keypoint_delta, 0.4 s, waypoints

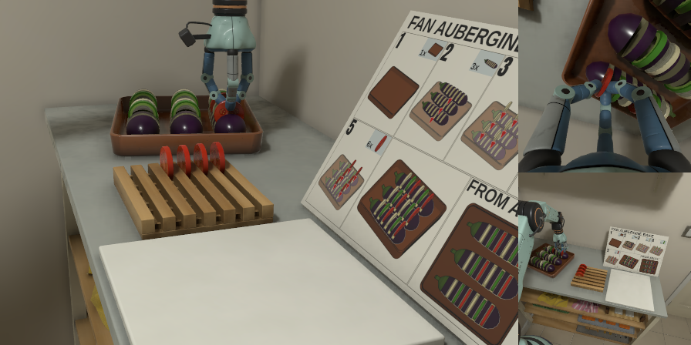R -47 267 1154, 1 100 -6, -17 6 98, 5, tips 0 -13 147, 8 6 145, -6 6 146. Base. Camera 346, 1 33 94, 100 -2 0

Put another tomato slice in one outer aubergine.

R500502501504499482497501518t500494500i509504501m489505501
